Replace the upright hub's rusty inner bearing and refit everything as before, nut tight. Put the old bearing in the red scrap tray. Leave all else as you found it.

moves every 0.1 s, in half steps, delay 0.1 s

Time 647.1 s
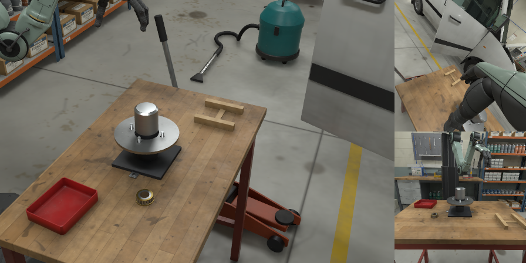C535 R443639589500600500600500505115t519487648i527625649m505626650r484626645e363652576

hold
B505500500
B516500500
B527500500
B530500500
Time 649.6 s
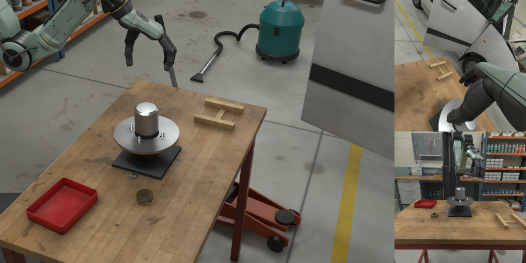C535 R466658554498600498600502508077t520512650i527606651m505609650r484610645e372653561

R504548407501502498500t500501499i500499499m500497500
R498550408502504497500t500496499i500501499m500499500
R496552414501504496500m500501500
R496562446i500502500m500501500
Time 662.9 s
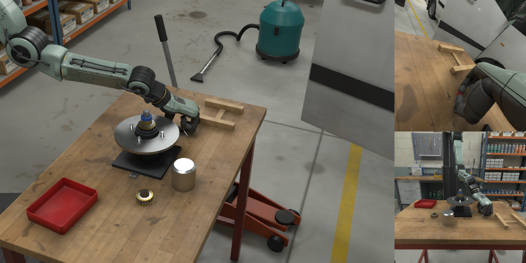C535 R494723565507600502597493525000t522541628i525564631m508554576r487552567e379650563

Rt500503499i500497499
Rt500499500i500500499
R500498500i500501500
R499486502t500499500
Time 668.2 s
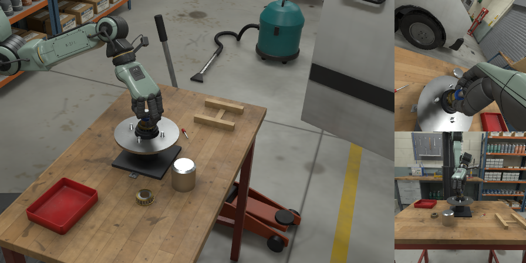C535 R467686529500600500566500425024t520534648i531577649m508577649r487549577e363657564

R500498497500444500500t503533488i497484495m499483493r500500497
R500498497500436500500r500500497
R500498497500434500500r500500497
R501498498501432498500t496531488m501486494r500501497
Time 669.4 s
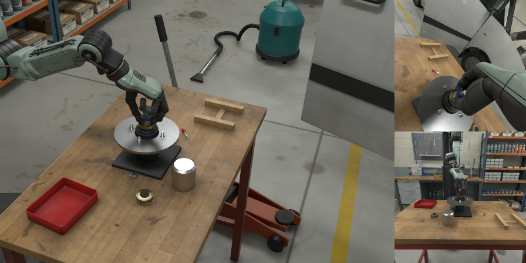C535 R466686530500600500600500510020t522537648i530573649m508577649r487551568e363656555

Rt496529489i499490497m499485494
R503496492t498513496i499496499m500493498
Rt501500500i500501500m500499500
R507498491500500500500m500501500
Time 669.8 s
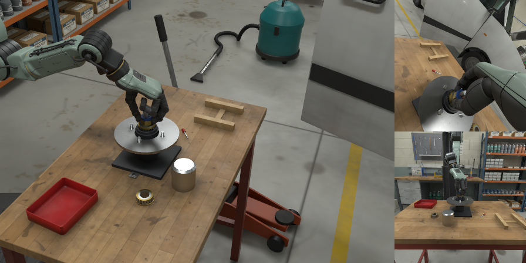C535 R466685530500600500599500510021t521535648i531573649m508577650r487552568e363656555

R529500479499500507500t499500500i500501500
R556504470499498514500t498501499i500501500m500502500
R570508478497496518500t497505499i499502500m500503500
R570508501498496516500t499508498i500506500m500506500r500499502
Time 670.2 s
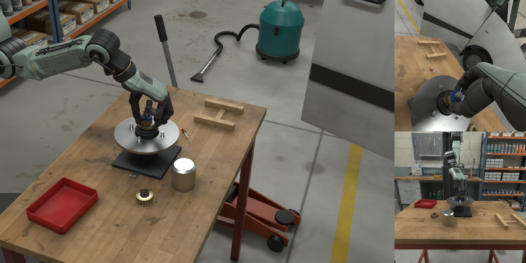C535 R473686525493600499599507511035t519523650i531575649m508578649r487552568e375650550

R551504529500498510500t503503498i500510500m500509500r500497506
R523502548499498504500t501496499i500513501m500511500r500497508
R493498548498498499500t500489500i500513501m500511500r500498508
R473496538500498497500t499489501i500511501m500509501r500499506
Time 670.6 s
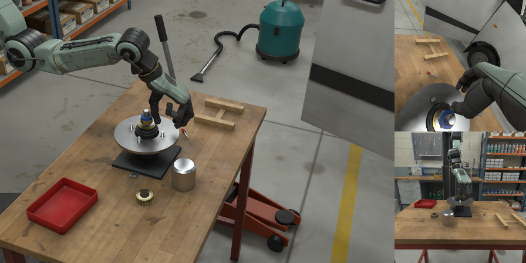C535 R482687532485599498598515513043t520526648i530587650m508589649r487549574e381647552

R461500518500496500500m500505500
R456502499500496500500t499491501i500503500r500500502
R461502475500496500500t497490501
R476500456t495491500r500500501
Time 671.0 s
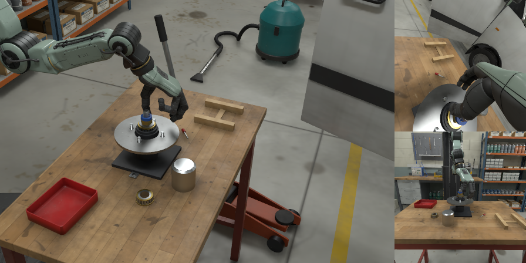C535 R475687536487599497598514515055t523522649i531595650m508596650r487548579e375651554

R501498450502496501500t494493500
R526500457t494498499
R543500480500496500500t496502499
R546500505t501504500
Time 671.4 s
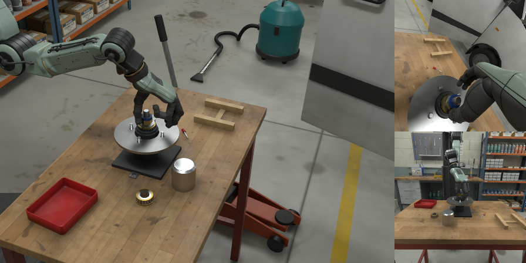C535 R475687526486599498597514518066t517511649i531595650m508596650r487548580e379648549

R535496530498496499500t503506500
R517496543t505506501
R493500548500498500500t507506501
R473502545502498501500t511502501
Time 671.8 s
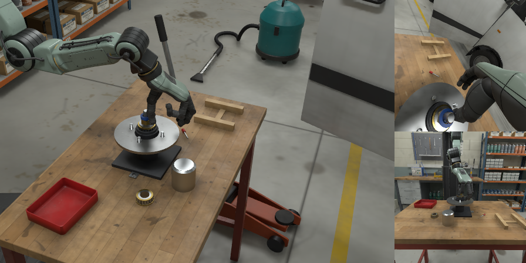C535 R482686532487599497597514521058t511519648i531595650m508596650r487548580e382646551

R453504525502498501500t512496501
R447500500t508491501
R458500473500498500500t503490500
R479502456t499491500
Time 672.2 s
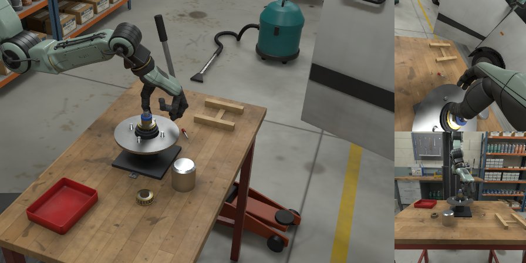C535 R473686536487599497596514523057t526520649i531595650m508596650r487548580e375651553

R507502455500498500500t497495500
R530500465500496500500t495498500
R542498485500496500500t494502500
R545498507t494506500
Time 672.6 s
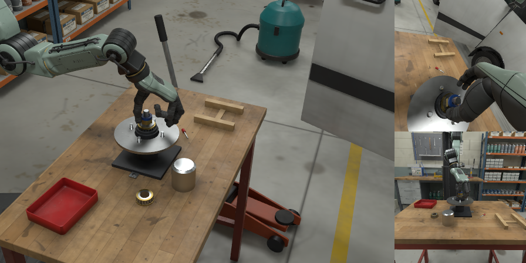C535 R474687528486599497596514525068t525509649i531595650m508596650r487548580e378648549

R537498531500498500500t497510500
R519498547500496500500t501511500
R494498551t506510500
R470500545500498500500t510506500
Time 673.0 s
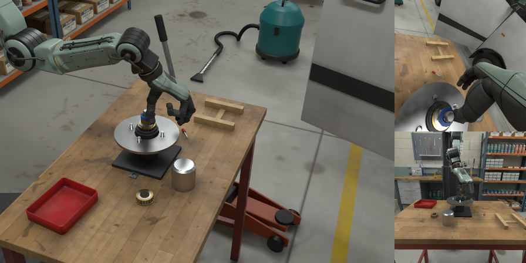C535 R481686533486599496595514528059t510518648i531595650m508596650r487548580e382646551

R452502523500498500500t512498501
R447502497t508493501
R463500469500498500500t503492501
R483502454t499491501
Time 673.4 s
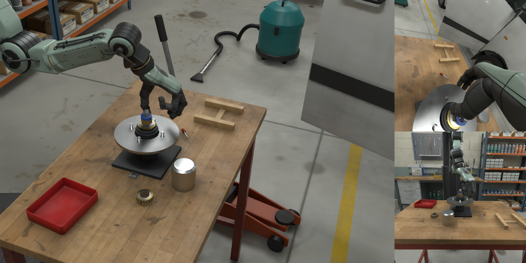C535 R473686536487599496594514530053t525523648i531595650m508596650r487548580e376650552

R510502455502498501500t496492501
R531500463500496500500t493495500
R544498486500496500500t492501500
R545498510500496500500t493506499
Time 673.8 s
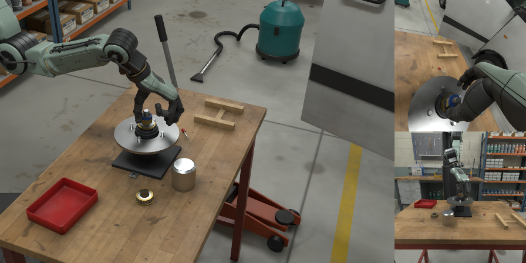C535 R475686528487599496594514532068t523508649i531595650m508596650r487548580e381646548

R534498534t496509500
R515498549498498499500t501510500
R489498550498496499500t505508500
R470500542t510504501
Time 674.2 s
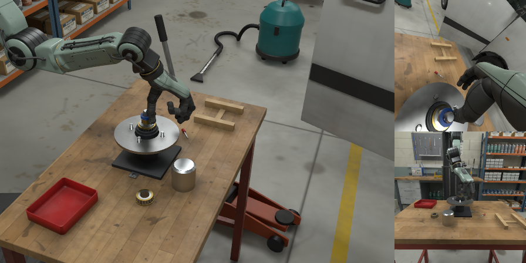C535 R481686534487599495593514534059t509518648i531595650m508596650r487548580e383646551

R470502525t511497501
Rt508493501
Rt504493501
Rt502493500
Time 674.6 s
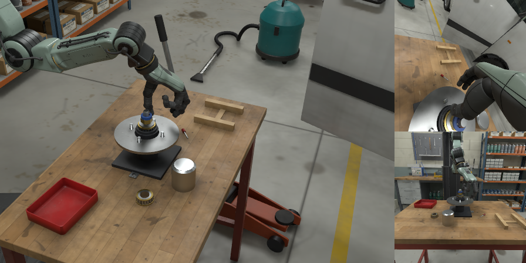C535 R477686539487599494593514535056t522521648i531595650m508596650r487548580e380648553

Rt499494500
Rt498495500
R490500497t497497500
R473500489t496498500
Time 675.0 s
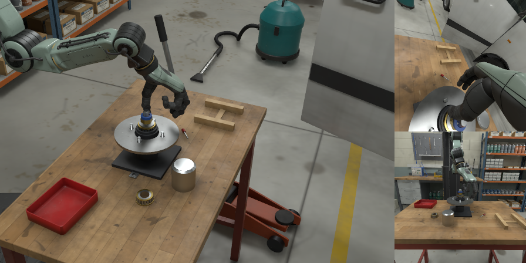C535 R477686538487599495593514535062t523515649i531595650m508596650r487548580e379648553

R466500476t496499500
R477498462t495499500
R497498455
R520500457t494501500
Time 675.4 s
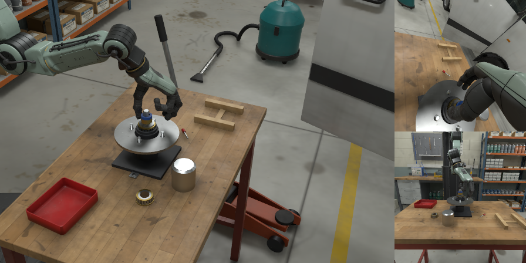C535 R471686533487599495593514535063t522513649i531595650m508596650r487548580e376649550

R539500472
R548498497t496505500
R541498522t499505500
R525498540t502504500
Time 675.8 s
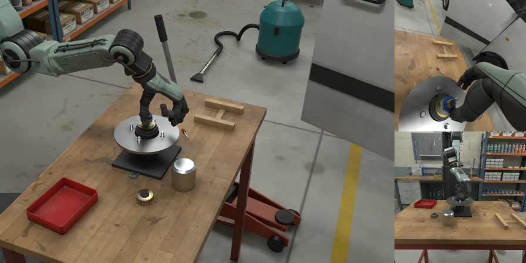C535 R479686529486599495593514535063t515514649i531595650m508596650r487548580e383644548

R502498547t505505500
R477500543t507503500
R460502529t510499500
R449502506t508493501
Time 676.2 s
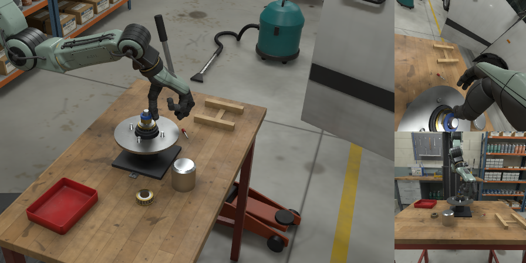C535 R479685537487599494592514535051t516526648i531595650m508596650r487548580e380647552

R453502482t505490501
R471500460t501488501
R495500451t497490500
R521502456t495494500
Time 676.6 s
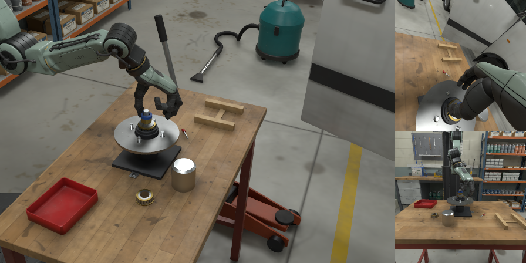C535 R471685533487599495593514535061t526516649i531595650m508596650r487548580e376649550

R538500474t493498500
R545498497t494503500
R540498521t496506500
R525498540t499509500
